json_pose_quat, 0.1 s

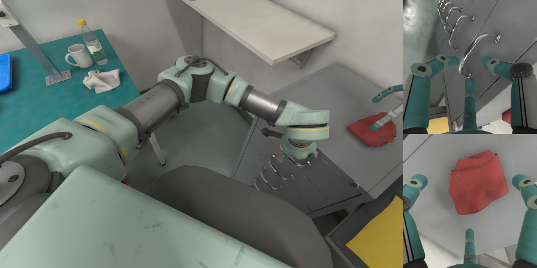R 637 -358 927, 0 0 -100, 13 99 0, 135, tips 0 -76 146, 65 38 147, -66 38 147. L 474 -138 815, 32 -21 -92, 87 45 19, 40, tips 0 28 147, 24 -14 147, -24 -14 146. Base. Camera 92 27 1342, 51 23 -83, 41 -91 0
{"right": {"position": [0.637, -0.358, 0.927], "rotation": [0.002, 0.065, 0.998, 0.001], "gripper": 0.135, "thumb": [0.000, -0.076, 0.146], "index": [0.065, 0.038, 0.147], "middle": [-0.066, 0.038, 0.147]}, "left": {"position": [0.474, -0.138, 0.815], "rotation": [0.194, 0.522, 0.831, -0.005], "gripper": 0.040, "thumb": [0.000, 0.028, 0.147], "index": [0.024, -0.014, 0.147], "middle": [-0.024, -0.014, 0.146]}, "base": [0.000, 0.000, 0.000]}

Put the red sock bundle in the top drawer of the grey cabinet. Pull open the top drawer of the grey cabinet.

{"right": {"position": [0.634, -0.356, 0.916], "rotation": [0.001, 0.061, 0.998, 0.002], "gripper": 0.136, "thumb": [0.000, -0.075, 0.147], "index": [0.066, 0.038, 0.147]}, "left": {"position": [0.479, -0.141, 0.804], "thumb": [0.000, 0.029, 0.146], "index": [0.024, -0.014, 0.146]}}
